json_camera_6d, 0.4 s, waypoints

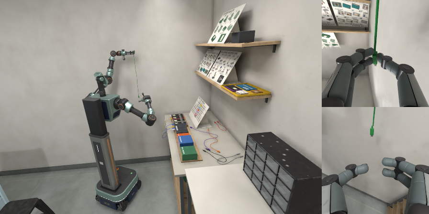R -230 -92 2150, -30 3 95, 88 -37 29, 24, tips 0 -21 130, 12 20 131, -12 20 130. L -335 -660 2026, 96 -14 24, -27 -33 91, 3, tips 0 10 145, 12 -10 146, -12 -10 147. Base. Camera 1800, -8 -93 -35
{"right": {"position": [-0.230, -0.092, 2.150], "rotation": [-0.365, -0.927, -0.085, 0.882, -0.374, 0.286], "gripper": 0.024, "thumb": [0.000, -0.021, 0.130], "index": [0.012, 0.020, 0.131], "middle": [-0.012, 0.020, 0.130]}, "left": {"position": [-0.335, -0.660, 2.026], "rotation": [0.046, 0.936, 0.350, -0.271, -0.325, 0.906], "gripper": 0.003, "thumb": [0.000, 0.010, 0.145], "index": [0.012, -0.010, 0.146], "middle": [-0.012, -0.010, 0.147]}, "base": [0.000, 0.000, 0.000]}

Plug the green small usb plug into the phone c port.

{"right": {"position": [-0.247, -0.098, 2.152], "rotation": [-0.214, -0.961, -0.174, 0.923, -0.257, 0.286], "gripper": 0.024, "thumb": [0.000, -0.021, 0.129], "index": [0.012, 0.020, 0.131], "middle": [-0.012, 0.020, 0.130]}, "left": {"position": [-0.330, -0.660, 2.023], "rotation": [0.046, 0.936, 0.349, -0.270, -0.325, 0.906], "gripper": 0.000, "thumb": [0.000, -0.004, 0.139], "index": [0.012, 0.000, 0.142], "middle": [-0.012, 0.002, 0.142]}, "base": [0.000, 0.000, 0.001]}
